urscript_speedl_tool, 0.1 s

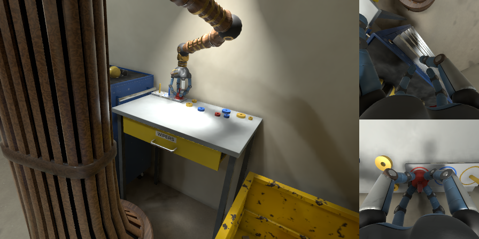R 37 430 1388, 0 100 0, -22 0 98, 38, tips 0 -27 178, 30 1 178, 1 30 178, -27 1 178. L -556 309 1241, 0 100 0, -43 0 -90, 20, tips 0 14 179, 140 0 161, 0 -26 179, -45 0 179. Base. Camera 1342, 3 41 91, 100 -8 0

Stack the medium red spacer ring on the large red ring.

speedl(in_tool([-0.003, -0.003, 0.003, 0.00, 0.00, 0.00]), a=5) # right
rq_move(225) # right
set_thumb([0.000, 0.000, 0.000]) # right
set_index([0.000, 0.000, 0.000]) # right
set_middle([0.000, 0.000, 0.000]) # right
set_ring([0.000, 0.000, 0.000]) # right
speedl(in_tool([0.000, 0.000, 0.000, 0.00, 0.00, 0.00]), a=5) # left
rq_move(229) # left
set_thumb([0.000, 0.000, 0.000]) # left
set_index([0.000, 0.000, 0.000]) # left
set_middle([0.000, 0.000, 0.000]) # left
set_ring([0.000, 0.000, 0.000]) # left
set_base([0.000, 0.000, 0.00])
